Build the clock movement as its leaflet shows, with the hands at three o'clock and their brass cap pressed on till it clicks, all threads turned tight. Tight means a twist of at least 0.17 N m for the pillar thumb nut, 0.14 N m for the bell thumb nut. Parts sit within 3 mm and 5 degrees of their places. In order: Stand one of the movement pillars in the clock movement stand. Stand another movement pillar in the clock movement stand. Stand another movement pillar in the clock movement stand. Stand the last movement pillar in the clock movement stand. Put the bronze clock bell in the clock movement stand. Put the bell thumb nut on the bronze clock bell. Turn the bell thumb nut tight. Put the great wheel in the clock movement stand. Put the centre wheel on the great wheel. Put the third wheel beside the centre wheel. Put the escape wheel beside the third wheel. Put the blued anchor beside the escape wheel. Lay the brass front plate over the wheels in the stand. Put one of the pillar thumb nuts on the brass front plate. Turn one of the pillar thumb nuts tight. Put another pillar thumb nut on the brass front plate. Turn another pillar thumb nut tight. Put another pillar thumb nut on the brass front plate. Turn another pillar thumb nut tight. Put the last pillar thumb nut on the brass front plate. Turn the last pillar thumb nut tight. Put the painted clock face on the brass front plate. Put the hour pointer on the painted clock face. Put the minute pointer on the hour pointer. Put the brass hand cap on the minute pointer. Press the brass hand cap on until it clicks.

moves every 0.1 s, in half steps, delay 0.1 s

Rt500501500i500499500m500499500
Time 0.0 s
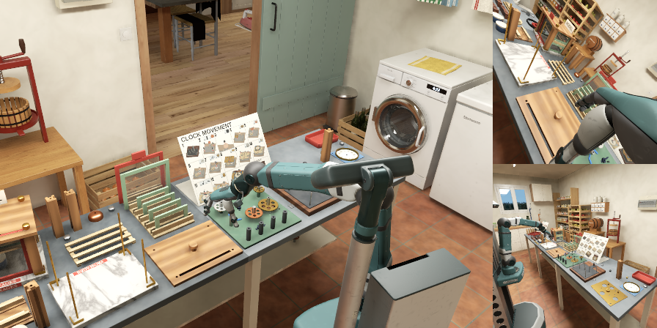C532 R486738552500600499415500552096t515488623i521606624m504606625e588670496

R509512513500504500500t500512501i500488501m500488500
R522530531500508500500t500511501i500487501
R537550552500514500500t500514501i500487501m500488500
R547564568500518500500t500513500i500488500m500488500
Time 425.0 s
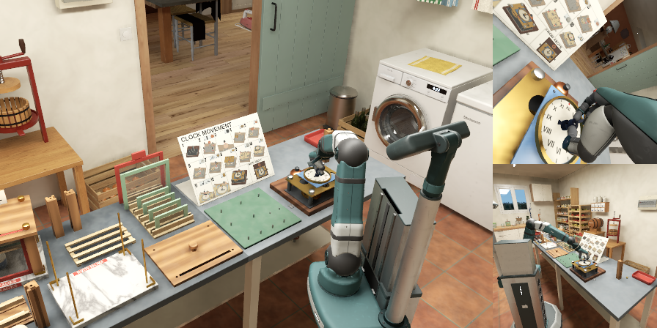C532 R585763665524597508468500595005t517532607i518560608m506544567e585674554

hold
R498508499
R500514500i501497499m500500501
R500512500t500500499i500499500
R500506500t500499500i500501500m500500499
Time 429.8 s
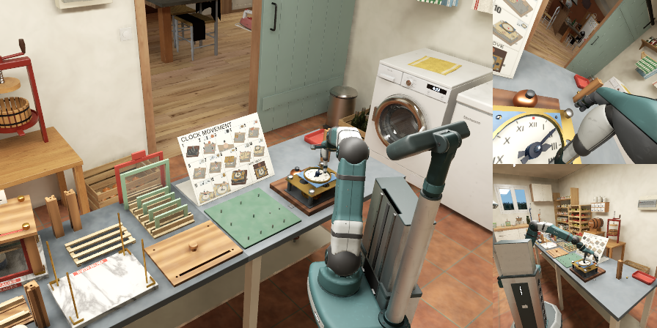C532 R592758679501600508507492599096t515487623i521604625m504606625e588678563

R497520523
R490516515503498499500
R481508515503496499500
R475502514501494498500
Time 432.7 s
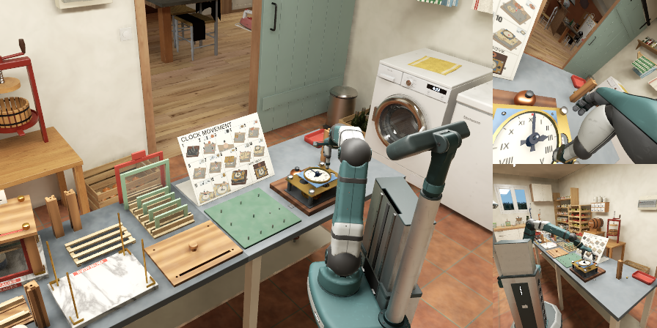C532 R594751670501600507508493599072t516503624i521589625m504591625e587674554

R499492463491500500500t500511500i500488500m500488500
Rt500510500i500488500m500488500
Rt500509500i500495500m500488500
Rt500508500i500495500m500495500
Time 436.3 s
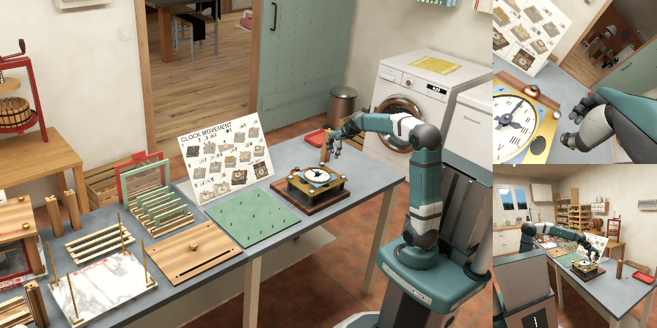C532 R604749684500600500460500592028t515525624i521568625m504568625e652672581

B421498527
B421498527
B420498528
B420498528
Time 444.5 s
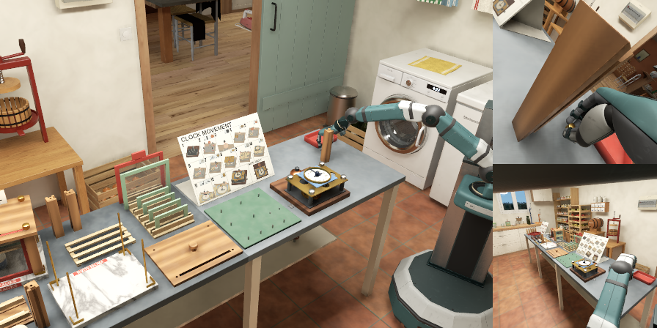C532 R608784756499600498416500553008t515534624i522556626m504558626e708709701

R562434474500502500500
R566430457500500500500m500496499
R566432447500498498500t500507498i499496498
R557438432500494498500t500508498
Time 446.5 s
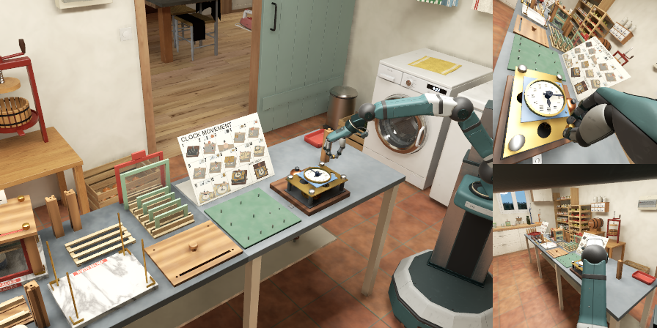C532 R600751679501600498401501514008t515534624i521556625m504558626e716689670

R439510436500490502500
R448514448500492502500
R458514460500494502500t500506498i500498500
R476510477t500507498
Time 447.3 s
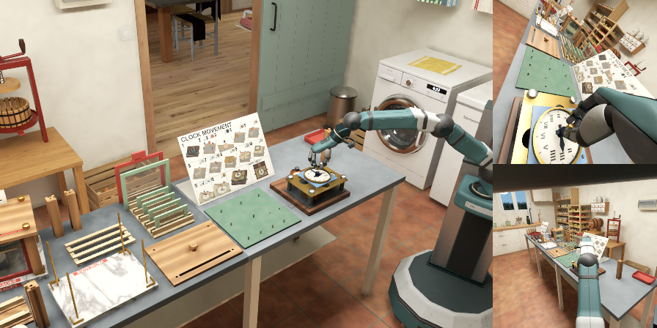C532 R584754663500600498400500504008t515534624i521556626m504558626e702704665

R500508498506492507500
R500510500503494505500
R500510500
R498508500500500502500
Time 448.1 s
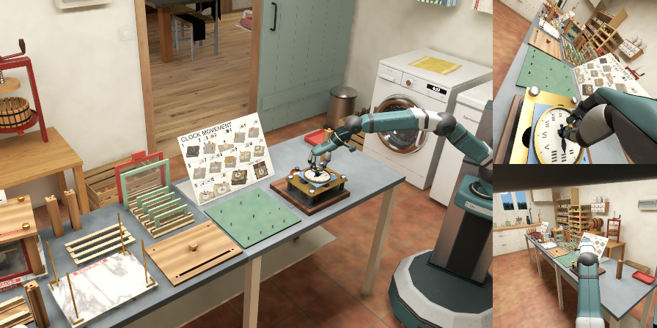C532 R584757663496600501400496501008t515534624i521556626m504558626e703702665

hold
R500504500
R500506500t500504499i500498499m500497498
R500506500t500501500i500499500m500499500
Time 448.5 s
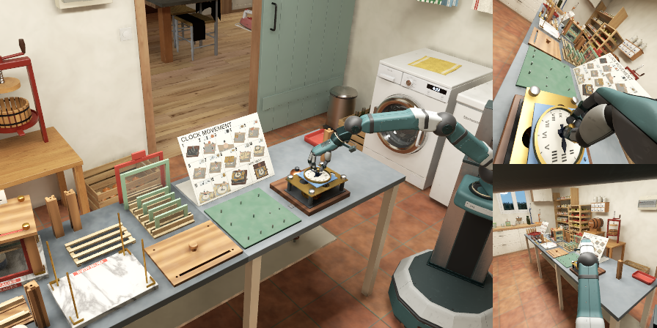C532 R584757663496600501400496501008t515534624i521556626m504558626e703702665

Rt500499500i500501500m500501500
Rt500497500i500504500m500504500
Rt500495500i500506500m500505500
Rt500492500i500511500m500509500
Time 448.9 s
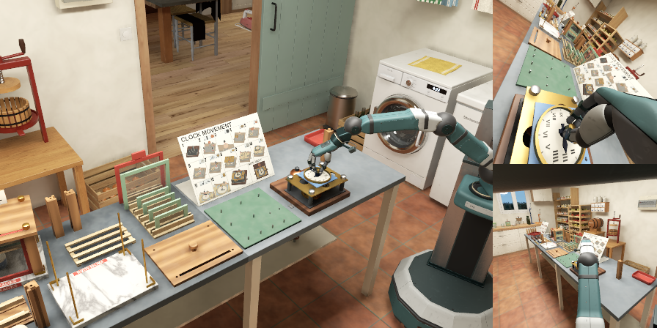C532 R584758663496600501400496501011t515532624i521557626m504560626e703702665

Rt500496500i500508500m500506500
hold
Ri500501500
hold
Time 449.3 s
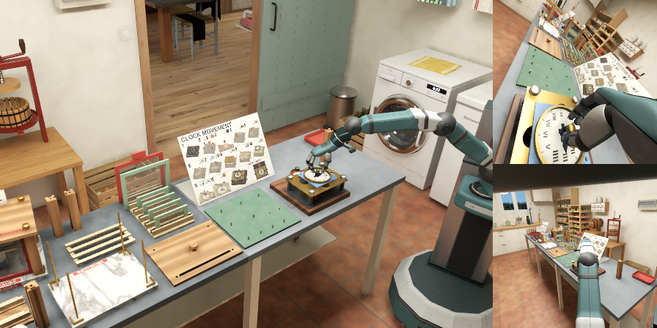C532 R584758663496600501400496501025t515527624i521567626m504567626e703702665

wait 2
R500484502499502496500
R499470506498502492500t500505500i500494500m500494500
R499474504
R498490502499500496500t500505500i500494500m500494500
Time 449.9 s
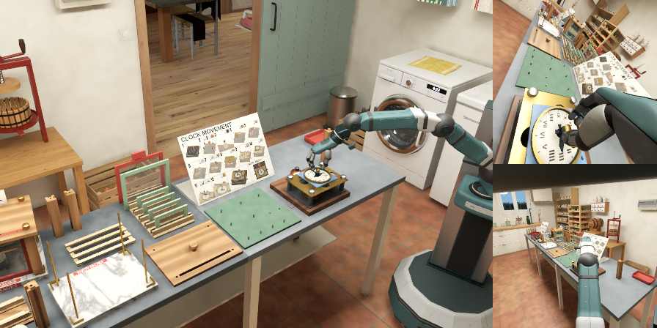C532 R584754664499600500400499502021t515529624i521565626m504565626e702703665

Rt500505500i500494500m500494500
Rt500504500i500494500m500494500
Rt500504500i500494500m500494500
Rt500505500i500493500m500494500
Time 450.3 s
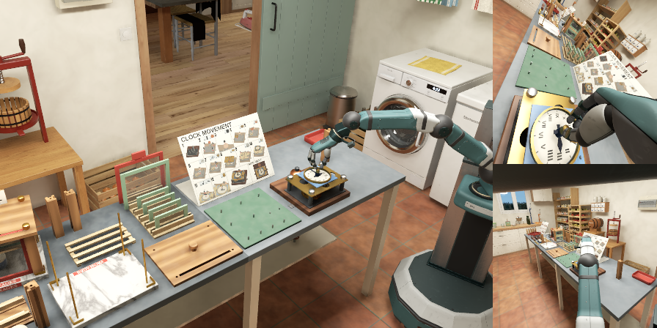C532 R584754664500600500400500502008t515534625i521557626m504557626e701705665

Rt500505500i500494500m500494500
Rt500505500m500496499
R500506500t500505500
R500512500t500504499i499496499m500498499
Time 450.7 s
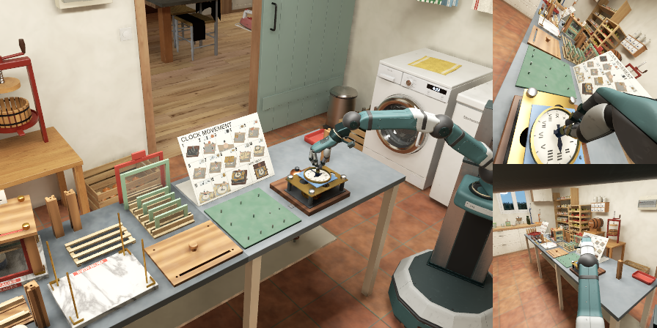C532 R584754664500600500400500502000t516539625i521552626m504551626e701705665

R502516500500500500500t501512495i499491496m500496498
R502516500t501514494i499489495m500495498
R500520500t503526488i498482491m501492496
R500526500t502520491i497482492m501493497
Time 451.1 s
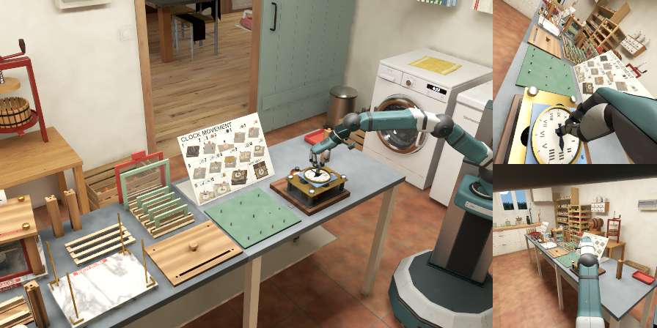C532 R584756664500600500400500502000t515543624i522551626m504548624e701704665

Rt502515494i498486494m501496498
Rt501509497i498489496m500498500
Rt501504499i497494498m499500500
R498520498
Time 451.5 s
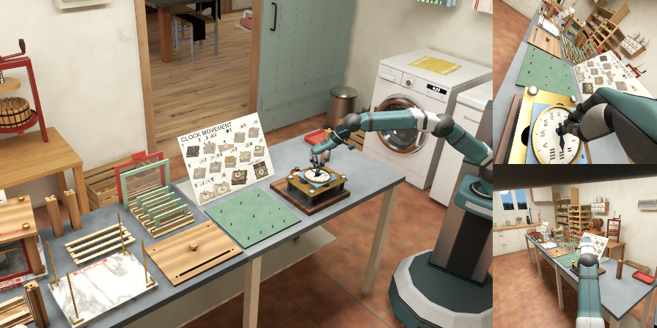C532 R584756664499600500400499502000t515543623i523550625m505547624e702704665

R498508500t501504499
R498494500
R500490500t501500499i500498499m500505501
Rt501492500i500510501m500509501
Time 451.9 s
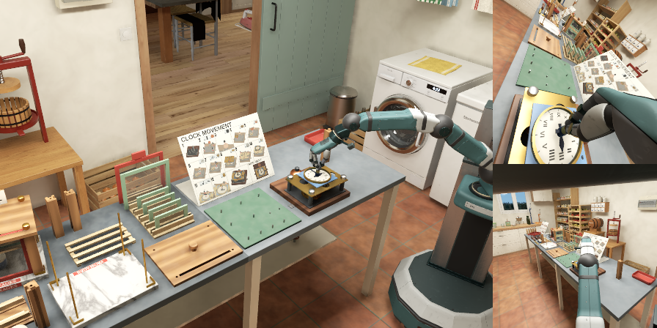C532 R584755664500600500400500502000t514542624i521550625m504548624e701705665

Rt501487500i501516501m499518502
Rt501488501i500516501m501513501
Rm501510500
R500500500i499506498
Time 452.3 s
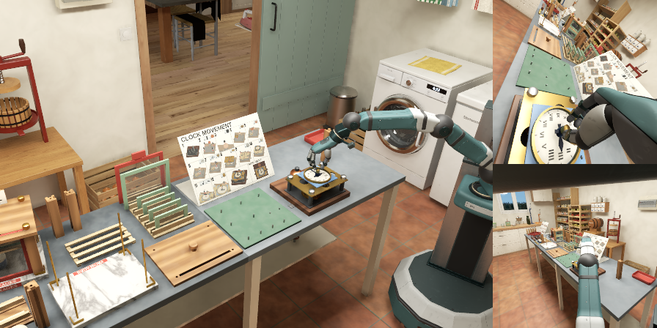C532 R584755664500600500400500502018t515530624i522563626m504563626e701704665

Ri500502499
hold
hold
R500502500
R500514500
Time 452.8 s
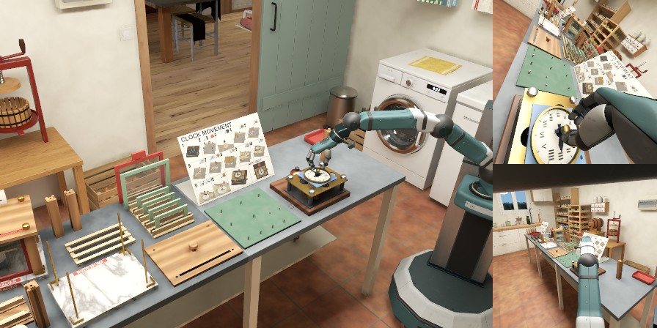C532 R584755664500600500400500502024t515527625i521566625m504566625e701705665

R502524500
R502520500
hold
hold
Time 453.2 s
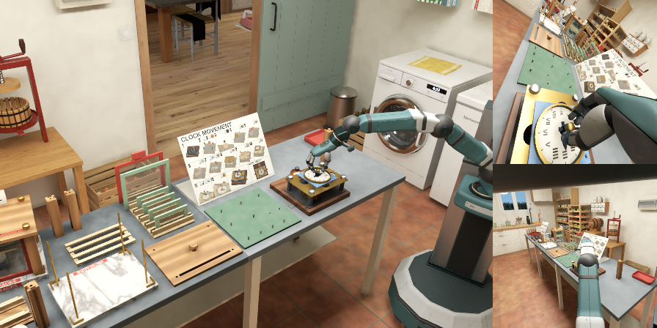C532 R584758664500600500400500502024t515527625i521566625m504566625e702704665

hold
Rt500507500i500495500m500495500
hold
Rt500507500i500495500m500495500
Rt500506500i500495500m500495500
Rt500502499i500495500m500495500
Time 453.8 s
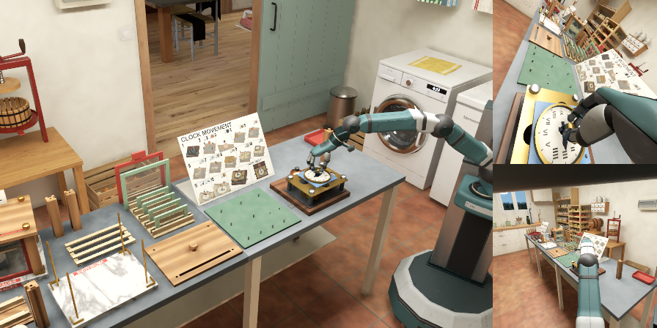C532 R584758664500600500400500502013t515533625i521561625m504562625e702704665

Rt500501499i500495500m500495500
Rt500505498i499498499m500500499
Rt500508498i499498499m500500499
R502498500
R500492500t500506499i500497499
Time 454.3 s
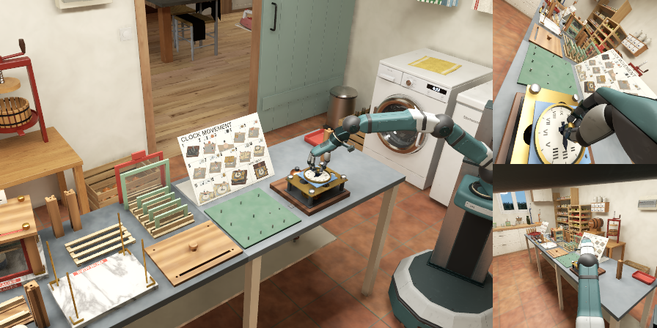C532 R584758664500600500400500502009t515535624i521559626m504559625e702704665

R500492500
R500492500
hold
hold
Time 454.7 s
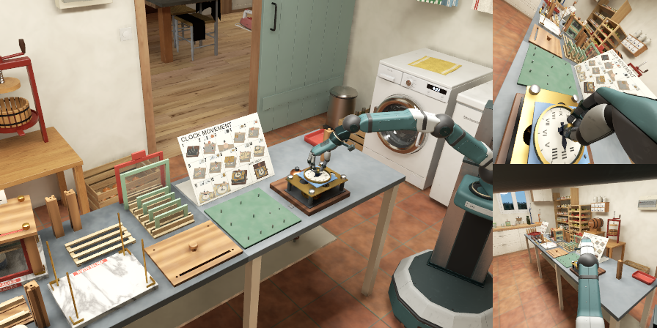C532 R584757664500600500400500502008t515535625i521559625m504559625e702704665

hold
Rt500502500i500499500
Rt500499500i500501500
Rt500497500i500503500m500503500
Rt500495500i500505500m500505500
Rt500490500i500509500m500508500
Ri500506500m500505500
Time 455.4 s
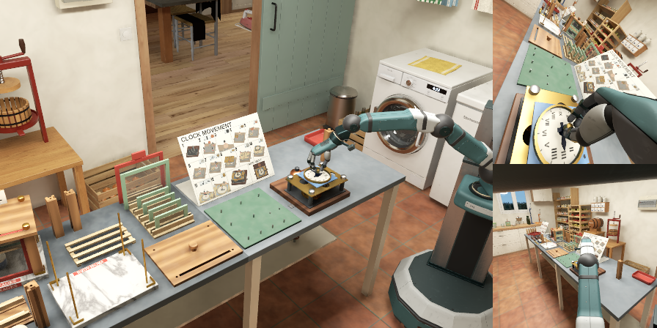C532 R584757664500600500400500502013t515533625i521561625m504562625e702704665

Rt500495500
hold
R501486504t500497500i500503500m500503500
R505464511500502500500
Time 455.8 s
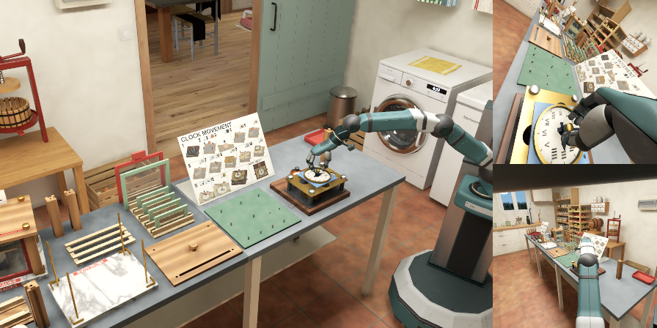C532 R584757664500600500400500502024t515527625i521566625m504566625e702704665

R514446526500504500500t500490500i500511500m500511500
R522440544500506500500t500484500i500516500m500516500
R526444554500508500500
R526452554500508500500m500508500
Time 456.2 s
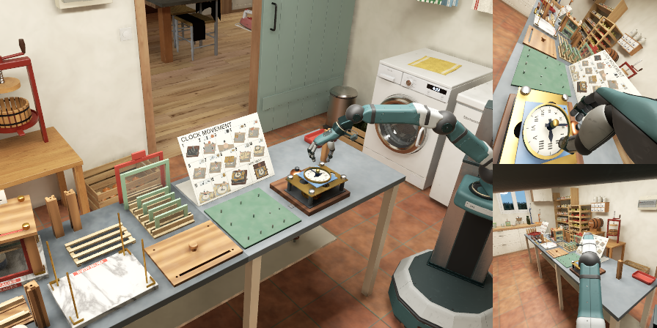C532 R587746670500600500400500505049t515515625i521579625m504579625e704701667

R518468537500506500500
R509484521
hold
hold
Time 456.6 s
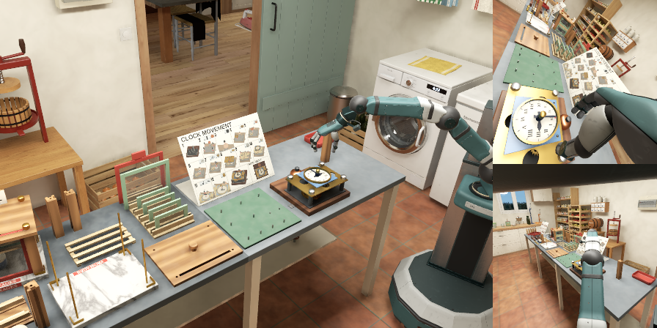C532 R590741677500600500400500509060t515509625i521584625m504584625e707697670

hold
hold
hold
hold
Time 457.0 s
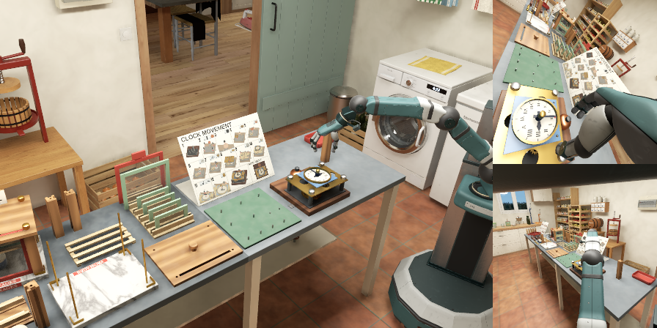C532 R590741677500600500400500509060t515509625i521584625m504584625e707698670

hold
hold
hold
hold
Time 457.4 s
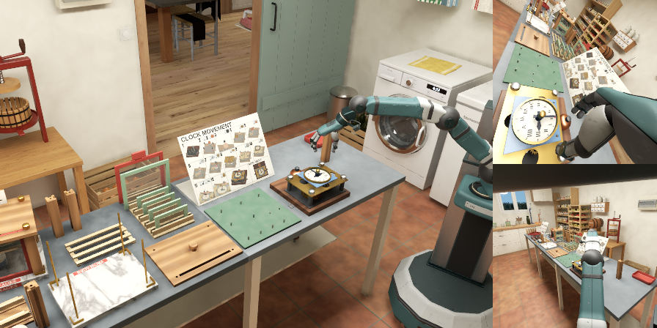C532 R590741677500600500400500509060t515509625i521584625m504584625e707698670

done
